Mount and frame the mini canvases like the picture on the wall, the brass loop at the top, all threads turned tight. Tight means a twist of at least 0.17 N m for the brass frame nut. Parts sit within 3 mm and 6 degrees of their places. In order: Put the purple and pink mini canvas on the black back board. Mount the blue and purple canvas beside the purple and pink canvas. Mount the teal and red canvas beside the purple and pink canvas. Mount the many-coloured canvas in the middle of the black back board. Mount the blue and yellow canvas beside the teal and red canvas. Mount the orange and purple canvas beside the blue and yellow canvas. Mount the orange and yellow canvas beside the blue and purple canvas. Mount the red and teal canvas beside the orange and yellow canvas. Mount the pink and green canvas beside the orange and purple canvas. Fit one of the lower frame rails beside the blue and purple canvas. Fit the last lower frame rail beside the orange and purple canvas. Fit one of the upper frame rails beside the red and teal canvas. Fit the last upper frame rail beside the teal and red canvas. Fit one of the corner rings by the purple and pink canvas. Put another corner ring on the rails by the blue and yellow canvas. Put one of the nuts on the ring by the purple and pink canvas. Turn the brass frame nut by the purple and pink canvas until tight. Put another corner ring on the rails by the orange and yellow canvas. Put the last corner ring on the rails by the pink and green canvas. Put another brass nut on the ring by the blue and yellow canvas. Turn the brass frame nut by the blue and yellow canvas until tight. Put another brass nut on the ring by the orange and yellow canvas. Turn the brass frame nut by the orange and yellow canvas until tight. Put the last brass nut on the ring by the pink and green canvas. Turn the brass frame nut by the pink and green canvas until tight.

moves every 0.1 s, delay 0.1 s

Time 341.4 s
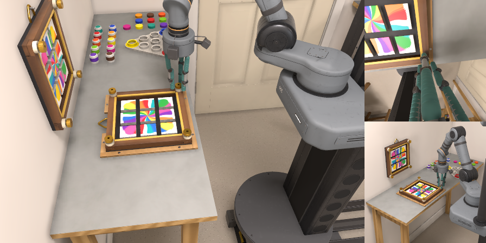C543 R498657469500600501416499554031e535537462

R500500500500442500500
R500500500500442500500
R500500500500448500482
R500500500500474500500
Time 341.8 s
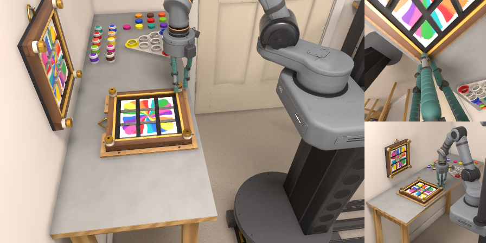C543 R498657469499600501405500470031e536538463

R500500500500505500500
R501500500500533499500
R502500499500550500500
R501500499499557500500
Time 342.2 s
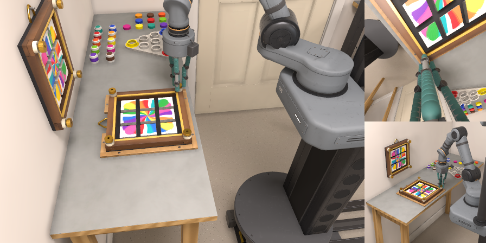C543 R498657470500600501401500487022e535537463

R501500499499558500500
R501500499499558500500
R501500499499558500500
R501500499499558500500
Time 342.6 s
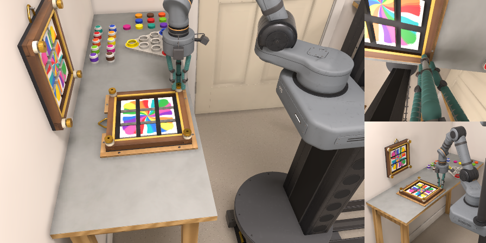C543 R498657470500600501433499575022e534537461

R501500499499558500500
R501500499499557500500e499499499
R501500499499557500500
R501500499499558501500
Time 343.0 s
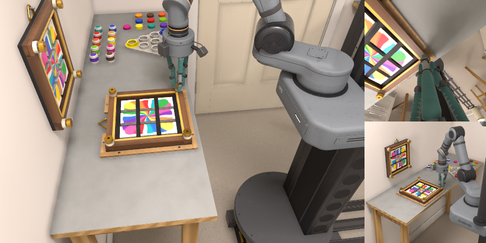C543 R498657470500600501513499599022e533536460

R501500499500557501500
R500500500500557500500
R500500500500557500500
R500500500500557500500
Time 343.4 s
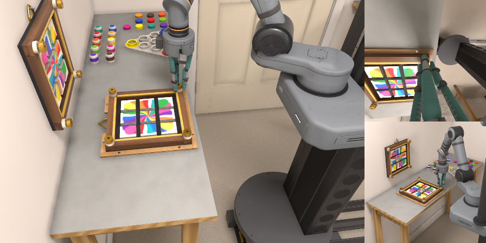C543 R498657470500600501578500563021e532536457

R500500500500554500500
R500500500500537501500
R500500500500519501500
R500500500500512500500
